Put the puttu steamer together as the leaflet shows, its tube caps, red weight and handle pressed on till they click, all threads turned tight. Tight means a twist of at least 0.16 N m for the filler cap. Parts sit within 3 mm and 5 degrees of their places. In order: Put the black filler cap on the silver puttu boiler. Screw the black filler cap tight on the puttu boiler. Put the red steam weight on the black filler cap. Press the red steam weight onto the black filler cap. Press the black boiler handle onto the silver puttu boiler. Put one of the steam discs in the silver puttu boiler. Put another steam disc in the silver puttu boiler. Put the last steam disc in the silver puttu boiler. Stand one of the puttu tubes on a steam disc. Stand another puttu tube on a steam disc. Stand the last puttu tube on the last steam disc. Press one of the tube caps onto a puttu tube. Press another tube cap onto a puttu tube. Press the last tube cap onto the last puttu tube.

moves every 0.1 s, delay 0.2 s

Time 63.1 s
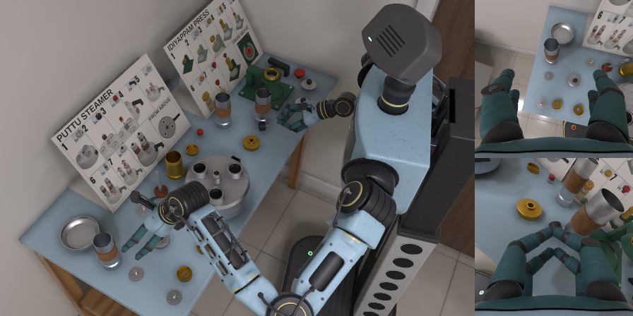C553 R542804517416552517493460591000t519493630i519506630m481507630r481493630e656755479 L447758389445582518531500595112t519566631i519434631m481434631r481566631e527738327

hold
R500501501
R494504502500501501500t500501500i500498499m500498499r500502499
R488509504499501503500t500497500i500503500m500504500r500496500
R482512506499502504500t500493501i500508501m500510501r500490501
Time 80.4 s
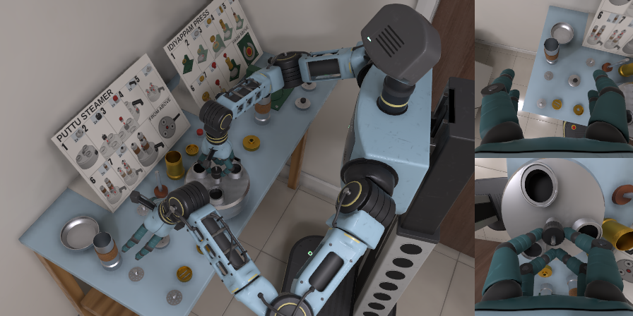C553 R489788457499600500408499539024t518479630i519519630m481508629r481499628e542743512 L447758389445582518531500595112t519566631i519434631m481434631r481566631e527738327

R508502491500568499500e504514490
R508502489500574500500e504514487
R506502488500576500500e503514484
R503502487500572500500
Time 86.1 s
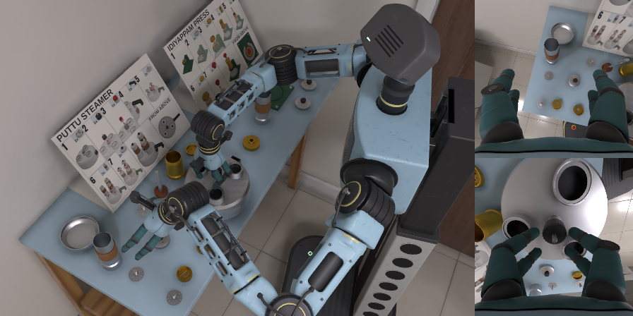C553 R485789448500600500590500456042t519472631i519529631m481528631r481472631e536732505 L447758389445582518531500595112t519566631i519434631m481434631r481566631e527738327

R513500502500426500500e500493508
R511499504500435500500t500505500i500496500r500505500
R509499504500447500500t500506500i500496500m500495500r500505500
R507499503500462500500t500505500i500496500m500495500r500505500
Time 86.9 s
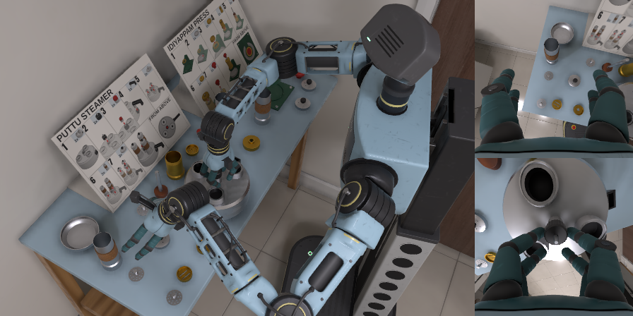C553 R490789449499600500577500564029t519481632i519526631m481519631r481481631e537729510 L447758389445582518531500595112t519566631i519434631m481434631r481566631e527738327

Rt500499499m500496500r500505500
Rm500496500r500505500
R501499501t500499500m500496500r500505500
Rm500496500r500505500
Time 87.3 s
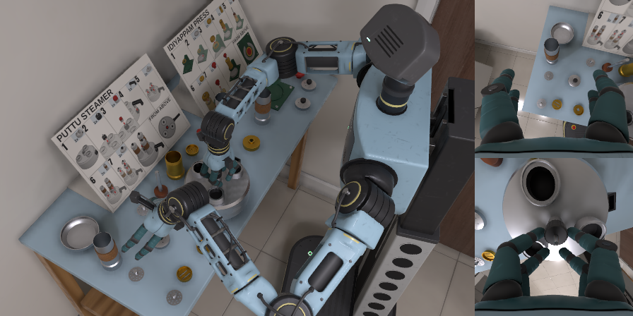C553 R490789449500600500577500564031t519480631i519527631m481515631r481487631e537729510 L447758389445582518531500595112t519566631i519434631m481434631r481566631e527738327

Rm500496500r500505500
Rm500496500r500505500
Rm500496500r500505500
Rm500496500
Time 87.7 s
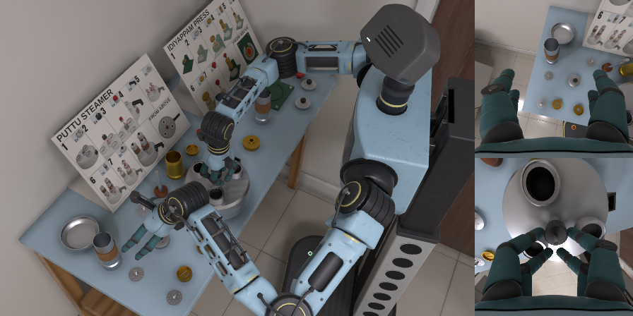C553 R490789449500600500577500564032t519479631i519527631m481510631r481492631e537729510 L447758389445582518531500595112t519566631i519434631m481434631r481566631e527738327

Rm500495500
Rt500505499i500492499m500493497r500507497
R501499500500501500500t500503500i500497500m500496500r500502500
R500499500500507500500t500502500i500501500
R499499499500517500500t500510497i500483495m500483492r500517491
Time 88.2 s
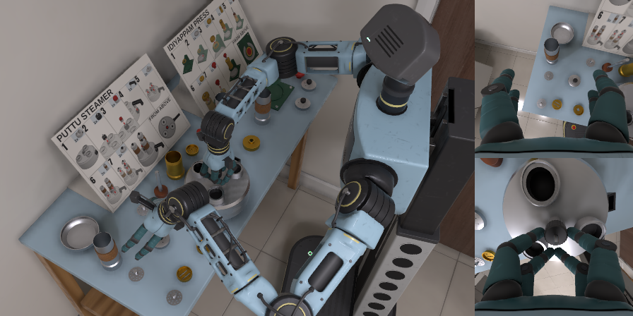C553 R490789449500600500577500564029t519480631i519525631m481507631r481494631e537729510 L447758389445582518531500595112t519566631i519434631m481434631r481566631e527738327

R497500498500530500500t500520490i500466485m500469478r500532477
R495500498499543500500t500527485i500457476m500461467r500540466
R493499498499556500500t500526486m500462468r500538467
R491499499499566500500i500458476r500539467e498503491
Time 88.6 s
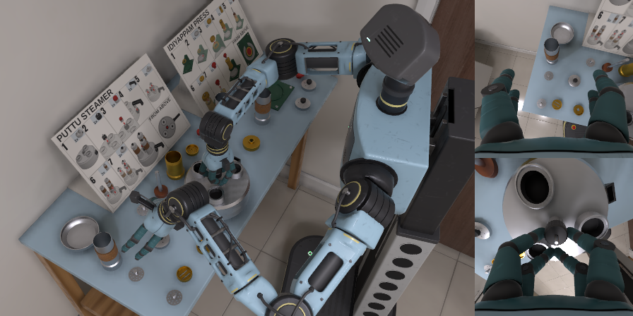C553 R489789448500600500590500543024t519483630i519523631m481505631r481496631e537730508 L447758389445582518531500595112t519566631i519434631m481434631r481566631e527738327

R490499500500572500500e498502490
R490499502500576501500e499502493
R491499505500577501500
R492499507500578501500
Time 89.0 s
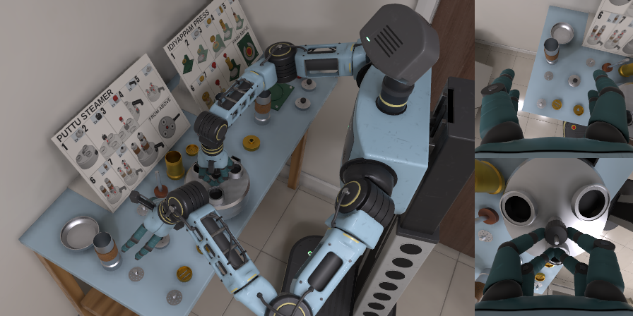C553 R486789449500600500596500471024t519483630i519523631m481505631r481496631e536731506 L447758389445582518531500595112t519566631i519434631m481434631r481566631e527738327

R493499508500578500500
R495499509500578500500
R497499510500578500500
R500499511500578500500e503507505
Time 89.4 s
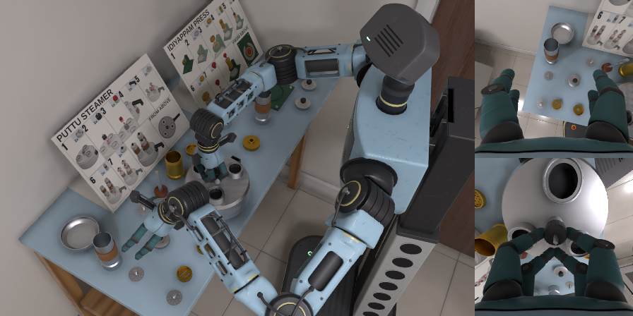C553 R483789451500600500543500410024t519482630i519522631m481505631r481496631e537733506 L447758389445582518531500595112t519566631i519434631m481434631r481566631e527738327

R502499511500578500500e504506508
R504499510500578501500i500461477e504506509
R506499509500579500500
R508499508500579500500
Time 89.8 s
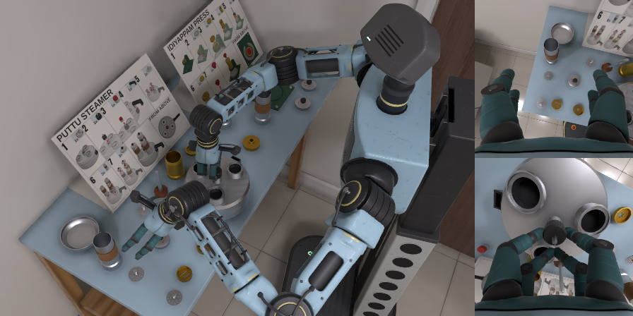C553 R483789455500600500463500407024t519481630i519521630m481505631r481496631e538735508 L447758389445582518531500595112t519566631i519434631m481434631r481566631e527738327

R510499506500579500500
R511499504500578500500
R512499502500578500500
R512499499500578500500e507513502
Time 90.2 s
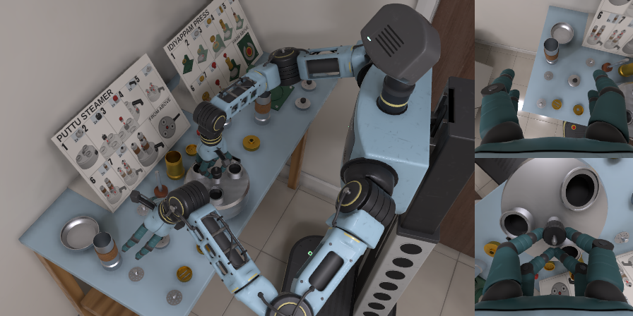C553 R486789457500600500406500466024t518481630i519521630m481505631r481496631e540739511 L447758389445582518531500595112t519566631i519434631m481434631r481566631e527738327

R512499497500579500500e506513500
R511499494500579501500
R510499492500579501500
R508499491500578501500
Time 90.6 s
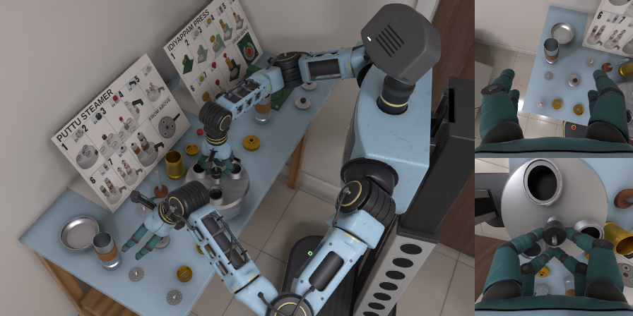C553 R490789457500600500412500547024t518481630i519521630m481505631r481496631e542744511 L447758389445582518531500595112t519566631i519434631m481434631r481566631e527738327

R506499489500578500500
R504499488499577500500
R502499489500572500500e503512483
R500499490500565501500e502509484
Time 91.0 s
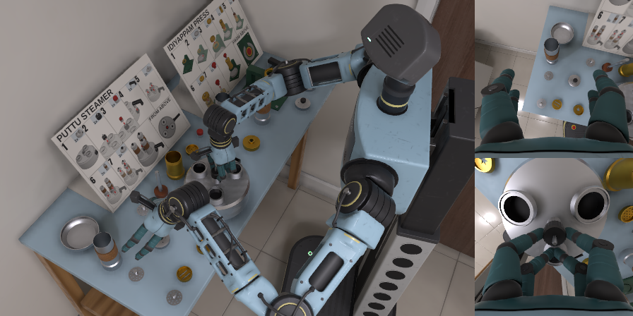C553 R492789454500600500475500597024t518481630i519521630m481505631r481496631e544749508 L447758389445582518531500595112t519566631i519434631m481434631r481566631e527738327

R499499492500553501500
R499499494500541501500
R499499496500527501500
hold
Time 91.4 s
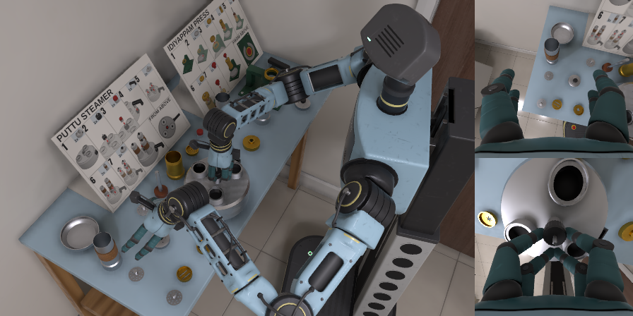C553 R492789451500600500536500593024t518481630i519521630m481505631r481496631e545752503 L447758389445582518531500595112t519566631i519434631m481434631r481566631e527738327

hold
hold
hold
hold
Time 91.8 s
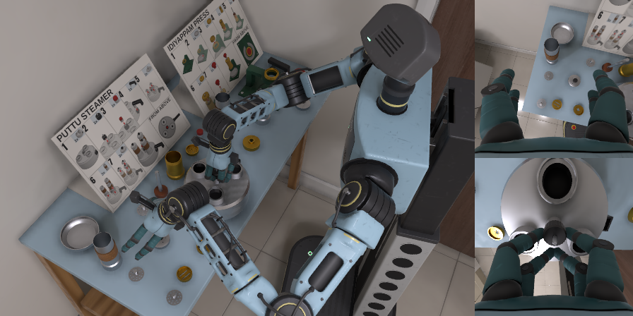C553 R492789450500600500548500588024t518481630i519521630m481505631r481496631e545753502 L447758389445582518531500595112t519566631i519434631m481434631r481566631e527738327

Rt500516494i500476490m500476485r500524485
R501499501500499500500t500502500i500498500m500498499r500502499
Rt500498500i500502500m500502500r500498500
R501499501500497500500t500496500i500503500m500504500r500496500
R502499502499489500500t500490500i500508499m500513499r500487499
R502499504499479500500t500486501i500512500m500520500r500479500
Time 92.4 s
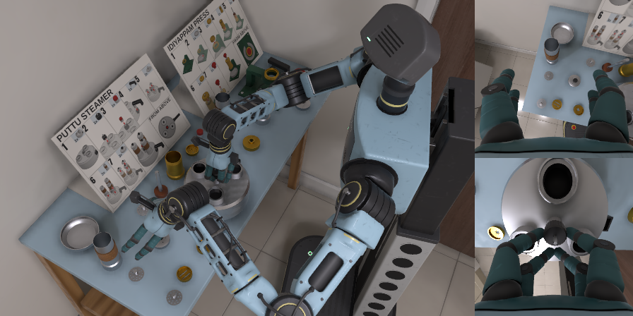C553 R492789450500600501547500588030t518479630i519525631m481508631r481493632e545753502 L447758389445582518531500595112t519566631i519434631m481434631r481566631e527738327

R503499506500465500500t500492501i500509500m500518500r500481500
R503500509500453500500t500500501i500501501
R502500511500440500500i500495500e496487517
R500499512500431500500
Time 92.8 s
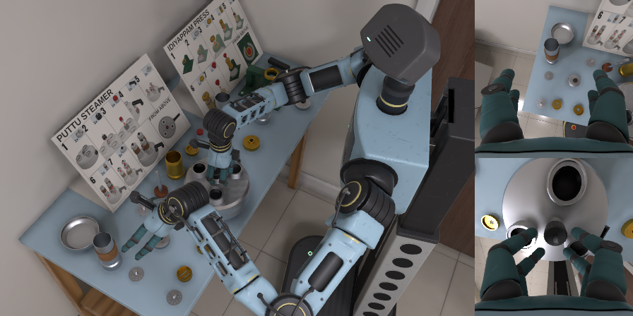C553 R492789452500600500518500598049t518468631i519534631m481526631r481474631e545751504 L447758389445582518531500595112t519566631i519434631m481434631r481566631e527738327

R498499512500426500500
R496499512500424500500
R494499511500423500500
R492499509500422500500
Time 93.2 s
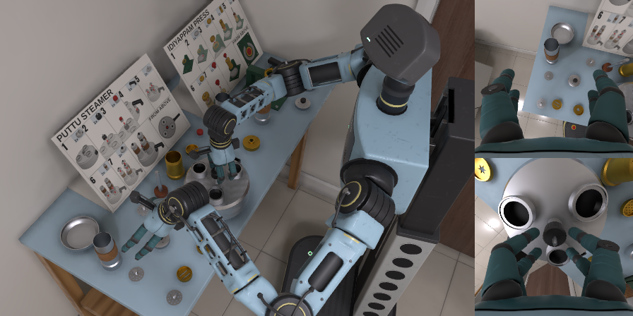C553 R491789455500600500446500584041t518471631i519529631m481528631r481472631e544747510 L447758389445582518531500595112t519566631i519434631m481434631r481566631e527738327

R490499506500422500500
R489499504500422500500e492481501
R489500502500422500500e491481498
R489499499500422500500
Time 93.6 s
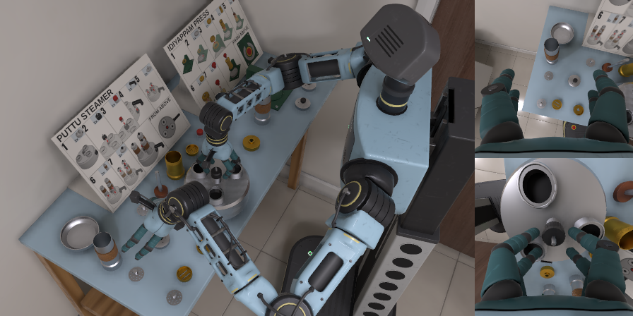C553 R488789457500600500401500516041t518471631i519529631m481528631r481472631e542742512 L447758389445582518531500595112t519566631i519434631m481434631r481566631e527738327

R489499496500422500500
R490499494500422500500
R492499492500422500500
R494499491500422500500
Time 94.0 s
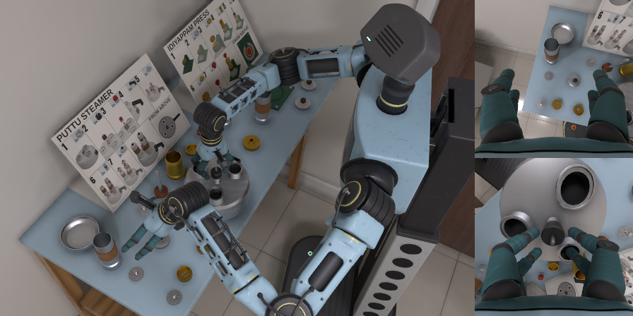C553 R485789456500600500422500437041t518471631i519529631m481528631r481472631e539737510 L447758389445582518531500595112t519566631i519434631m481434631r481566631e527738327

R497499489500422500500
R499499488500422501500e494489491
R502499488500422500500
R504499489500422500500
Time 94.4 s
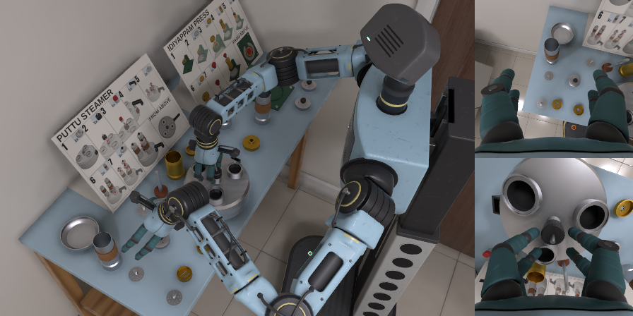C553 R483789453500600500494500400041t518471631i519529631m481528631r481472631e537734507 L447758389445582518531500595112t519566631i519434631m481434631r481566631e527738327

R507499490500422500500
R509499491500422500500
R511499492500422500500
R513499495500422500500e499493503
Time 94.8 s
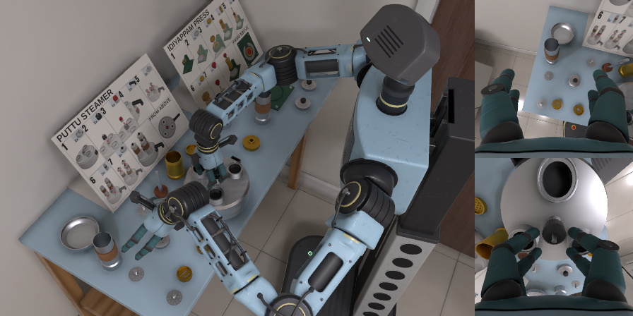C553 R484789449500600500570500429041t518471631i519529631m481528631r481472631e536732505 L447758389445582518531500595112t519566631i519434631m481434631r481566631e527738327

R513500497500422500500e500494505
R514500500500423500500t500506500i500495500m500495500r500506500e500494507
R513499503500427500500e501495509
R511499504500433500500t500506500m500495500e501496508
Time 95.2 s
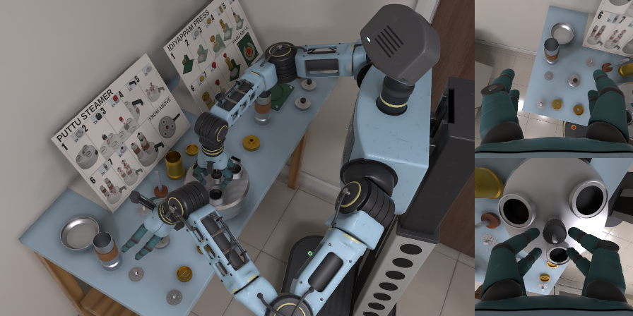C553 R487789448500600500600500505039t518472631i519528631m481528631r481472631e536730507 L447758389445582518531500595112t519566631i519434631m481434631r481566631e527738327

R509499504500445500500t500506500i500495500m500495500r500506500e502497508
R507500504500457500500t500506500i500501500m500495500r500506500e502497507
R505500504500473500500t500506500i500501500m500495500r500506500
Rt500500499m500495500r500506500
